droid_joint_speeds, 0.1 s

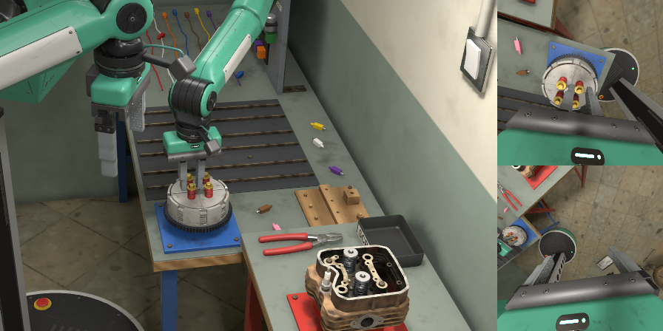R joints 155 82 -131 123 -70 105 -139, 395 -425 501, 0 0 -100, 0 -100 0, 110. L joints 74 20 -108 117 -115 76 41, 382 15 129, 0 0 -100, -87 -49 0, 22. Torso joints 768. Base. Camera 729 -1354 1138, -14 82 -56, 98 20 5

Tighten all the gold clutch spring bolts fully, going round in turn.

[0.00, 0.00, 0.00, 0.01, 0.00, 0.00, 0.00, 0.00, 0.05, 0.04, 0.05, 0.02, 0.07, 0.02, -0.05, 0.80, 0.002, 0.000, 0.000, 0.00]
